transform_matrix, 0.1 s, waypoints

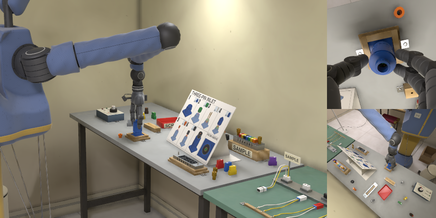R 688 -142 84, 0 0 -100, 43 90 1, 46, tips 0 -35 176, 15 34 178, -15 33 178. Camera -1012 -2245 859, 65 72 -25, 75 -66 1
matrix: -0.901 0.434 0.005 0.688 0.434 0.901 0.004 -0.142 -0.003 0.005 -1.000 0.084; gripper: 0.046; thumb: 0.000 -0.035 0.176; index: 0.015 0.034 0.178; middle: -0.015 0.033 0.178

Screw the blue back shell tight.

matrix: -0.981 0.196 0.001 0.688 0.196 0.981 0.006 -0.142 0.000 0.006 -1.000 0.083; gripper: 0.047; thumb: 0.000 -0.036 0.177; index: 0.015 0.035 0.178; middle: -0.015 0.034 0.178
